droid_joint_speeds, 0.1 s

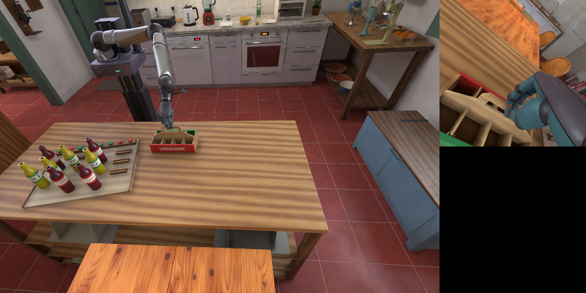R joints -93 86 -59 80 43 21 47, 471 458 151, 12 1 -99, 99 -1 12, 0, tips 15 41 124, 23 54 125, 6 54 125, -10 43 56, -22 42 51. Torso joints 894. Base. Camera 1362 845 860, -71 -10 -69, -7 100 -7

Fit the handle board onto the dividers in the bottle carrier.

[0.02, 0.05, 0.01, -0.04, 0.01, -0.02, 0.02, 1.00, 0.000, 0.000, 0.000, 0.000, 0.000, 0.000, 0.000, 0.000, 0.000, 0.000, 0.000, 0.000, 0.000, 0.000, 0.000, 0.000, 0.000, 0.000, 0.00]
